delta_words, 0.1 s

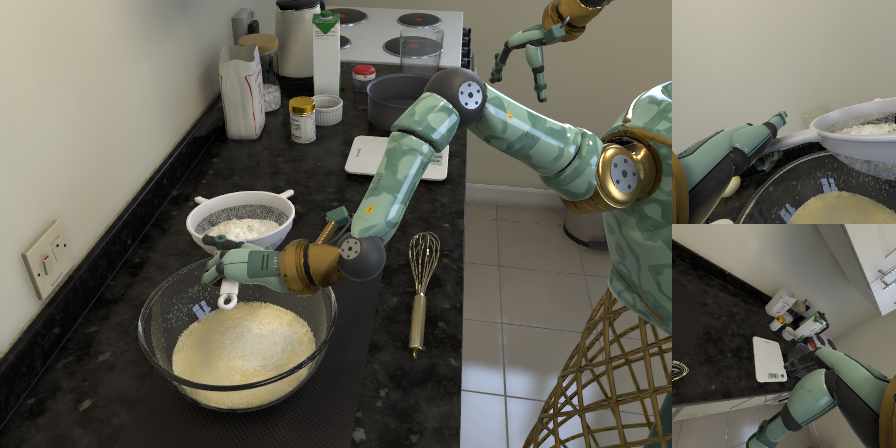R 292 408 957, 0 100 0, -57 0 82, 81, tips 13 -10 103, 18 89 104, 3 90 105. L -144 523 602, -46 80 38, 89 42 19, 0, tips 53 -81 67, 19 -42 62, 4 -43 62. Camera 699, -1 58 82, 100 1 0

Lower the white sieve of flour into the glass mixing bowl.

R right 0 L right 1 down 8 near 35 tipnear 1 ccw 1t499500500i500498498m500500500
